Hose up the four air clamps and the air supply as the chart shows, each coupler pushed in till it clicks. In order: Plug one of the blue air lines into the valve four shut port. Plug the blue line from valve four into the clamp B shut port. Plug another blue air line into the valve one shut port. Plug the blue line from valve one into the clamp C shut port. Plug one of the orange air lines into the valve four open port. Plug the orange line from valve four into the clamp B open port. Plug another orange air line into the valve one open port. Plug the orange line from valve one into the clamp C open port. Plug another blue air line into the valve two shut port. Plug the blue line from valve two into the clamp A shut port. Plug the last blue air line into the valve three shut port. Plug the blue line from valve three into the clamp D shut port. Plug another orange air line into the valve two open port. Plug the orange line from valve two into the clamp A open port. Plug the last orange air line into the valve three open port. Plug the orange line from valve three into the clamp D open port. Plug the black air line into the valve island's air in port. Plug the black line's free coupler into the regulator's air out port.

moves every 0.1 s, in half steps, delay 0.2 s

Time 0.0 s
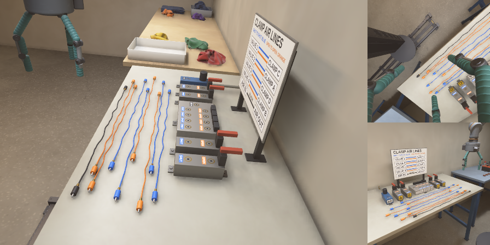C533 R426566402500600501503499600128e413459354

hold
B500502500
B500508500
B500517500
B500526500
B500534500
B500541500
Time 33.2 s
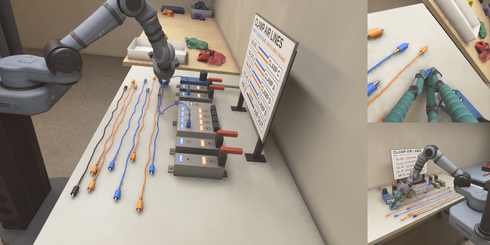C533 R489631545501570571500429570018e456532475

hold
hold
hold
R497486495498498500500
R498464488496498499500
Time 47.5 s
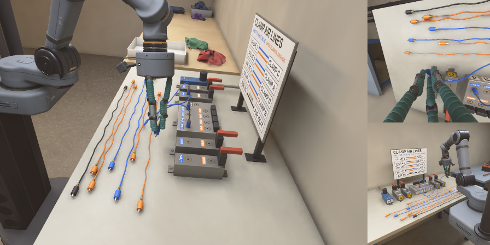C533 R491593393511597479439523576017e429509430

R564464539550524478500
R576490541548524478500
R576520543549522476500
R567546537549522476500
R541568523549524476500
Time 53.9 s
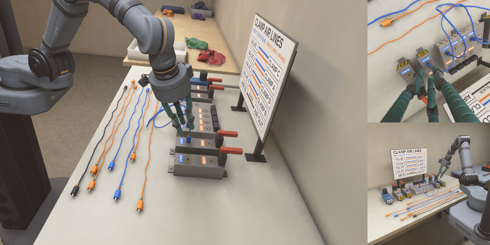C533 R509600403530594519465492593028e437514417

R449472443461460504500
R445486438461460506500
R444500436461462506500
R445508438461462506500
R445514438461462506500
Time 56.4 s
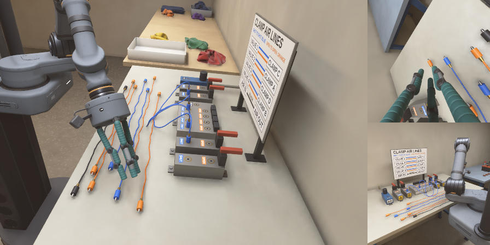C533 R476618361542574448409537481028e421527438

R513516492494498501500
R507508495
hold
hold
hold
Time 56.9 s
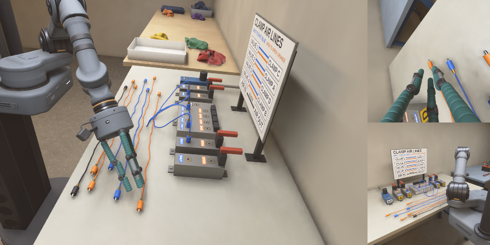C533 R478623359544571445410535474028e420535438

R502500500
hold
R502498502500504500500
R504498503500512500500
R505496505500522500500
R507492507500534500500e521510530
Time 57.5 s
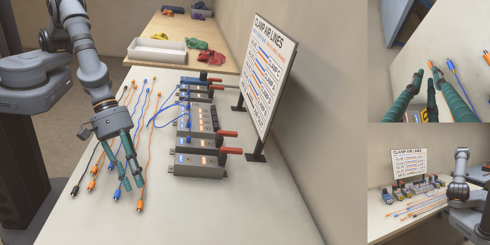C533 R478623359542571444409535476028e420535440

R509492508498542500500e536514530
R513494504498550502500e552524527
R514498502498552502500e561530520
R510506500500548500500e561528508
R507508493498538500500
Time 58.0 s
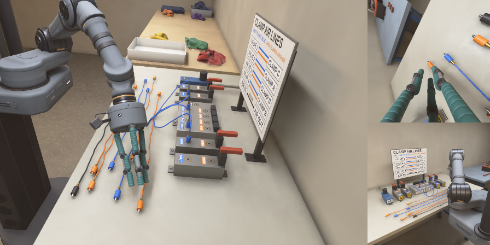C533 R481621361520571432407535510028e431540446

R504506490498528502500
R503504494500520500500
R503502496500510500500
hold
hold
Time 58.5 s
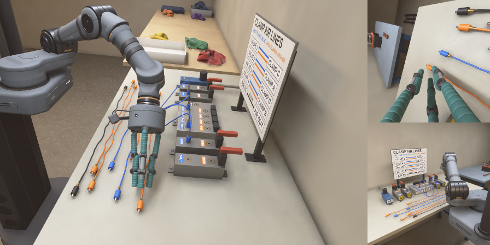C533 R483623360499571430414535537028e441545445

R501508484
R502516466500502500500
R500528462500504500500
R501532472500504500500
R500528486
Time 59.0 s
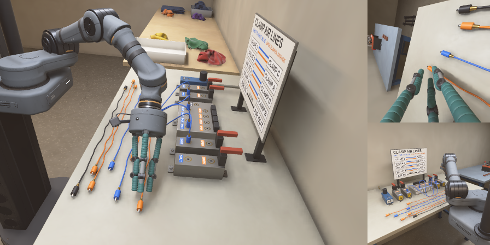C533 R483625355498571429414535538028e444548441

R501520496498500498472
R500512500
R500506500
hold
hold
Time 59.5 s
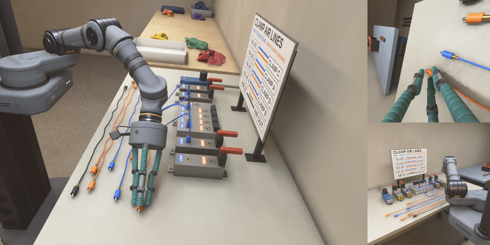C533 R483631352497570429415536539019e445552439

hold
R501482506502500500500
R504458513504500499500
R505438517511504496500
R505426519520510491500
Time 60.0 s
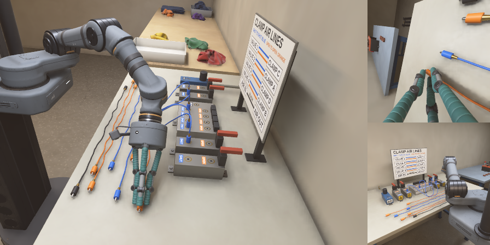C533 R483628353498571429415536539017e444549440

R506410523529516487500e494424487
R511396530535518484500e493426481
R517390543541518483500e494438477
R527394555544518481500e499450471
R543410572544520479500
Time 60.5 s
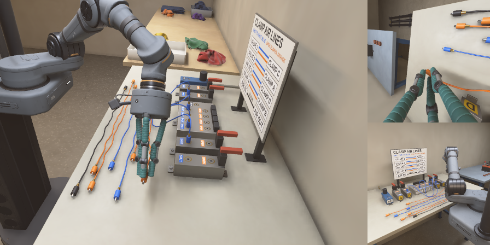C533 R485605361500585448425534556017e442530437

R555432586546520479500
R564452600546520479500
R568470605546520477500
R571484607544520477500
R575496610546522477500
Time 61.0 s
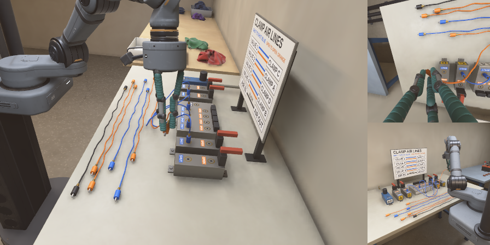C533 R500585383512598484443520580017e446524431

R579504612546522477500
R577510610544520477500e514526512
R573518607544520477500
R570530603542520479500
R556554580540520480500
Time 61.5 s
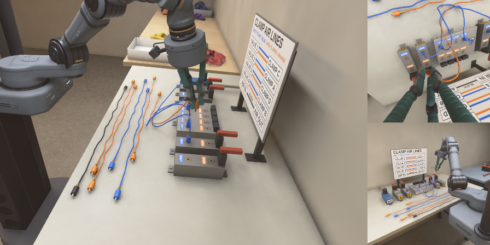C533 R520585413533592520461494592017e450530433

R539578557538518480500
R518584527531516483500
R505580509522514487500
R498564500513508494500e491540494
R498546500507504497500
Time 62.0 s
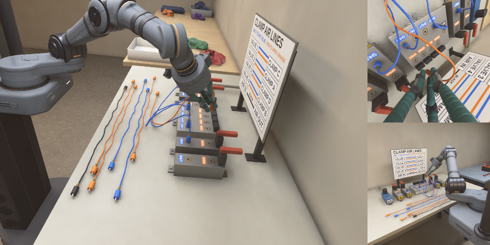C533 R531602428552574542472468591017e448541435

R500528500
R498514500
R498506500
hold
R500502500
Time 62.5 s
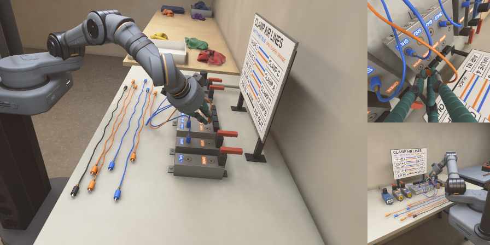C533 R531611428555571544473465590017e448545434

hold
hold
hold
hold
hold
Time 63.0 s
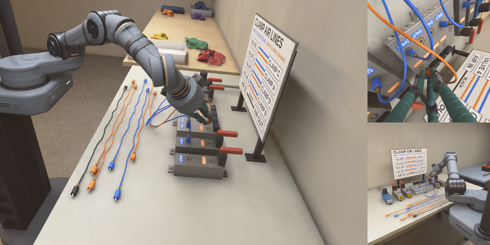C533 R531612428555571544473465590017e448546434

R498508500502500500500
R496514497
R496516497504500499500
R498514500
R498514498
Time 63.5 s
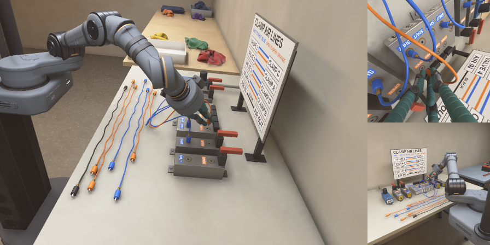C533 R531614428555571545473464589017e448547433

R500512500
R500510500
R500510500
hold
hold
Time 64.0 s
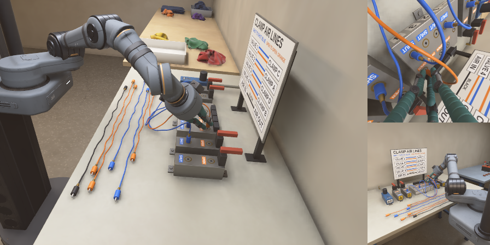C533 R530616428556570546473463589017e448548433

hold
R500506500492498511500
R500504500482498521500
R498506500477500527500
R496506497480500525500
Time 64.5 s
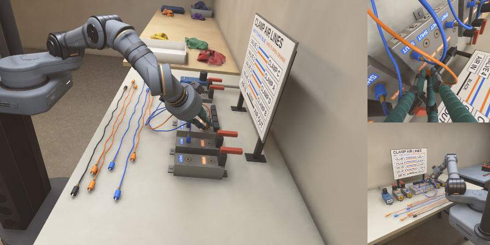C533 R531616428552574544474465590017e450547434

R496508497480498525500
R498512498480500525500
R498518500487500516500
R498524500
R496526497
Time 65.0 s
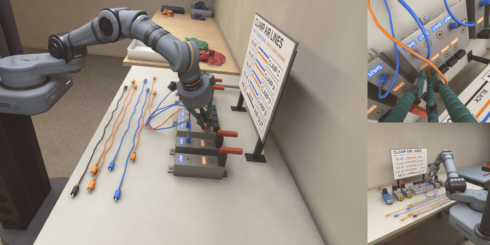C533 R531616428534589529480477595017e457543438

R498524500
hold
hold
R498508500497500506504
R498498500
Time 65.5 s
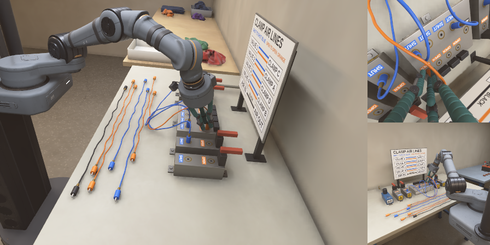C533 R531617428534589529480477595017e457544438

R498494500
hold
hold
hold
hold
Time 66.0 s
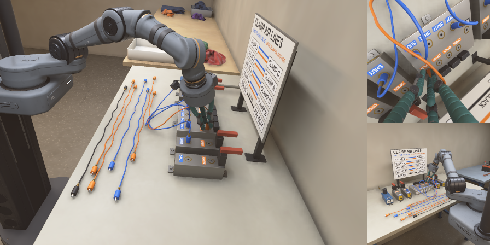C533 R531617428532591527481478596018e457543439

R498496500502500500510
R498498500
hold
R500500500
R500496500
R500490500
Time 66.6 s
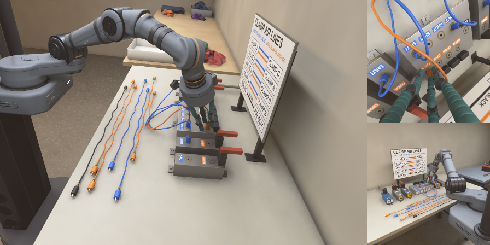C533 R530617428532590528481477595028e457543438

R496470497
R491448492
R481426493505500505500
R472412499511502508500
R454420531514502511500
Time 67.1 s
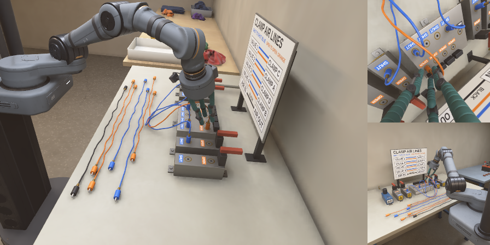C533 R528606427531590529481476595028e456538437

R434440566518500513500
R424462593518498513500e458462546
R424484601516500515500e456468558
R426498605516500515500e456472560
R424506605518500515500
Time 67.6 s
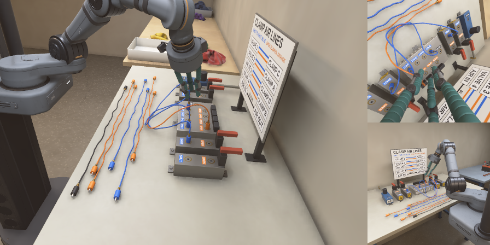C533 R512592445523588542485461591028e445526445

R424510603518500515500
R426514605518498515500
R428518604518498515500
R428524604515500517500
R428534602516500515500
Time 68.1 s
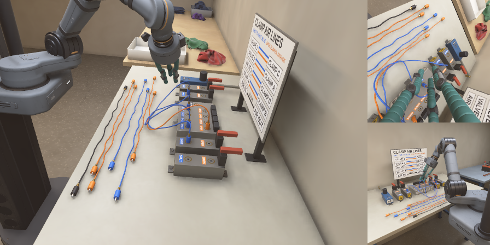C533 R493594473514582556491445583028e433520460

R431548596516500515500
R449566575516500513500
R467582553514500512500e519540505
R481582539511500510500
R492568533509500508500
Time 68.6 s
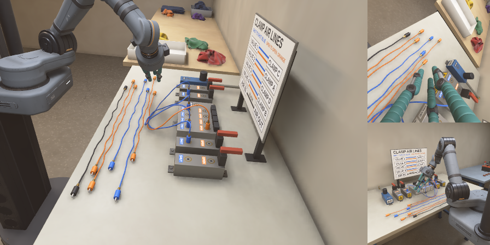C533 R478610496504574567499433574028e430523467

R502552525505500505500
R507536517
R506518511
R501506504
hold
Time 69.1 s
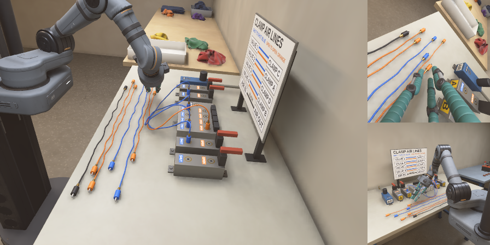C533 R478623502501571571501429571028e437531467

hold
hold
R501506518500502500500
R504514537500506500500
R503526541500506500500
R502532535500506500500
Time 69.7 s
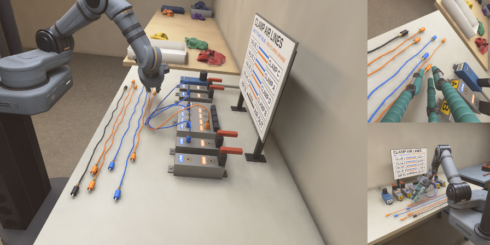C533 R478624505502571571502429571028e436532469

R501530518
R499522506500502500472
R498512500
R496508499
hold
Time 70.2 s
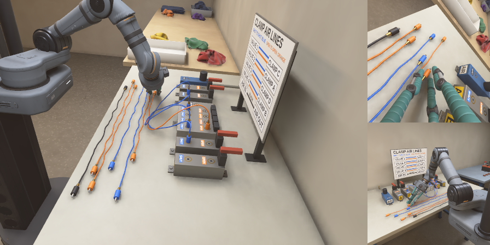C533 R479630511504570571505429570024e438535471

hold
hold
hold
hold
hold
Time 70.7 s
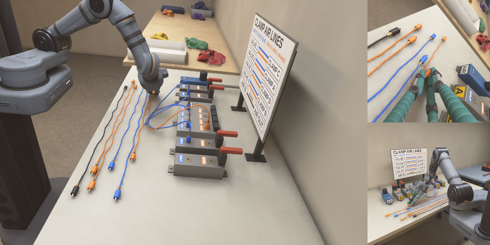C533 R478630511505570571505429570017e437535471

R503484496496498497500
R505460493494498497500
R506442491487494496500
R506434491479488490500
R510420489470484487500
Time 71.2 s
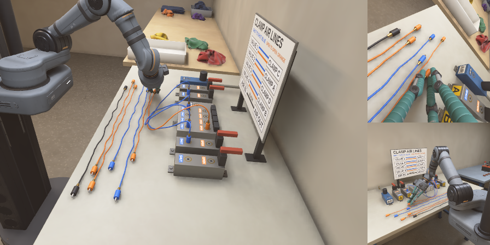C533 R479625510505573568503431573017e434529473

R512408486460480483500
R521396483455478480500
R531392483453476480500
R550404482453476480500
R572420480453476480500
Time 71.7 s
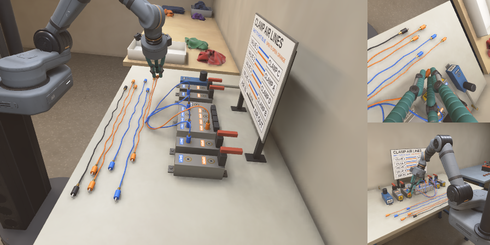C533 R482600506508591540481462590017e420514484

R594442481451474480500e551524535
R608468485451476480500
R615490491451476478500
R619504489451474476500
R617518489451474476500
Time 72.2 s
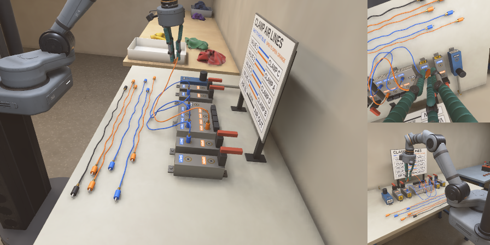C533 R504584502520598499458510590017e434521494

R609534490451474476500
R582562493453476476500
R549584498457476479500e483552554
R520584503463478482500
R504576503470484485500
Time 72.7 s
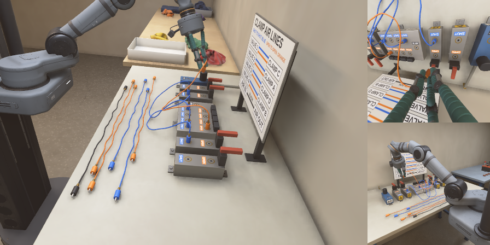C533 R531594498541584464447554565017e443536506

R498560502483490491500
R498548500492494497500
R498530500496498499500
R498518500
hold
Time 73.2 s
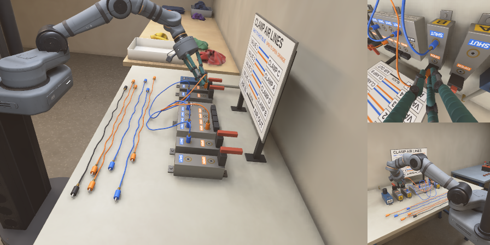C533 R532610498553571454446570547017e439543512

R500504498
hold
hold
hold
hold
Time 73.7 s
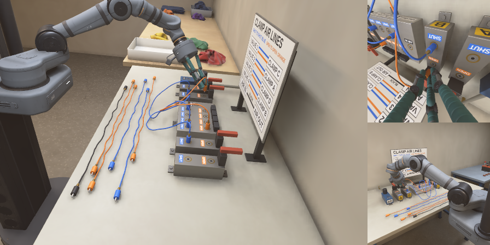C533 R532612498553571454447570547017e440544512

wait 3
R498508498
R499514496
R499516496
R498516500502500500500
R498514502
R500512500
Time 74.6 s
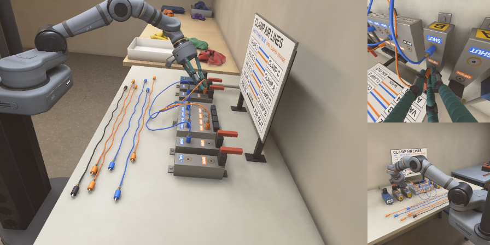C533 R532615497553571454447570547017e440545512

R500510500
R500512500
hold
hold
R500508500509500510500
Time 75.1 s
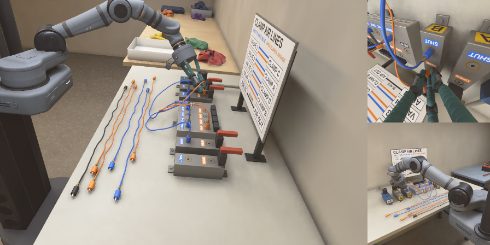C533 R531617497554571454447571547017e440546513

R500508500515500519500
R500508500518500523500
R498508500518500523500
R496510499519500521500
R496514501517500521500
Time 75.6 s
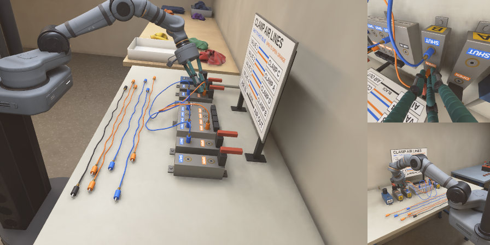C533 R532616497544581462439559554017e446542507

R494520501512500516500
R493526503
R493530503
R493534503
hold
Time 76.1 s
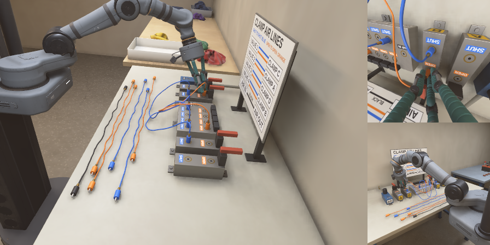C533 R532617498537588471434547558017e449541503

hold
R498510500503502507505
R498498500
R498496500501500504500
hold
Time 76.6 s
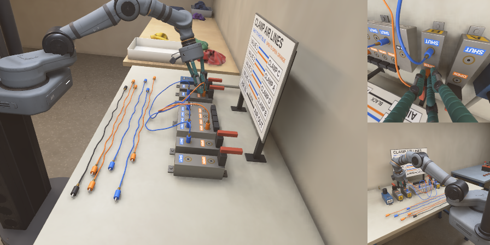C533 R532617498535589470433546559018e450541503

hold
hold
hold
R498496500500500500510
R498498500
hold
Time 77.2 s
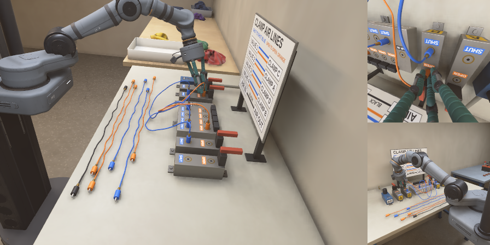C533 R532617498535589471433545559019e450541503

R500500500
R500496500
R498488500
R495470503500502500500
R491452507504504503500
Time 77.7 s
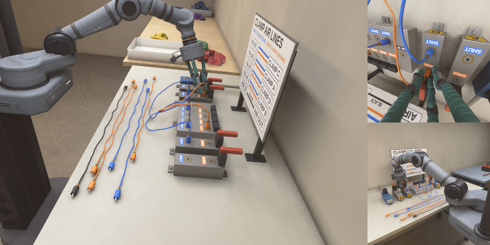C533 R531616498535589471433545559028e450540503

R488438510511508506500
R482430511521514510500
R464428524530518515500
R442430541536524518500
R419450558541526521500
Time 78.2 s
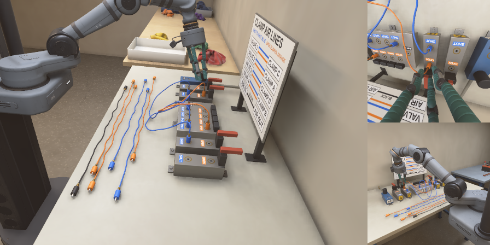C533 R526599502526595482437531571028e450533498

R403474571545528522500e457464489
R394492576545530522500e440464496
R390506579545530524500e432464497
R390516577545528524500e430468496
R394524574545528524500
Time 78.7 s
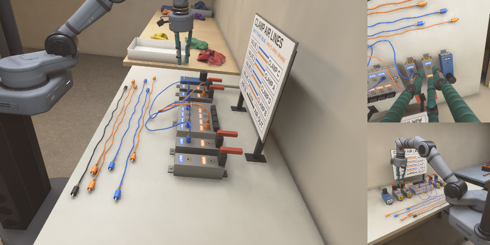C533 R501592521509598517456488589028e437523495

R399538572545530524500
R407552570543528523500
R428572555541526521500
R450586542537524518500
R475584530530520515500
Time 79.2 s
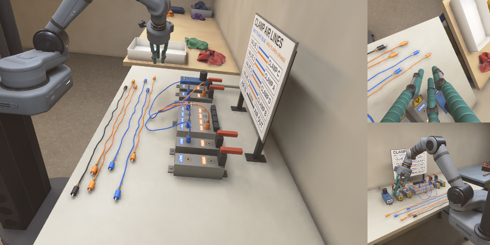C533 R476604540500583555485445582028e423520494

R489572527522516512500
R500554522515510509500e524542500
R505536517508504503500
R504520511
R501508504500500500500
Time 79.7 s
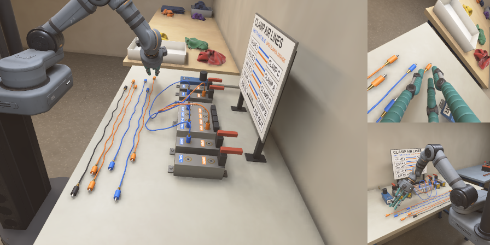C533 R474621547500571571501429571028e429531493

R500502500
R500500500
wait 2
R499506518
R500516536
R499528542500502500500
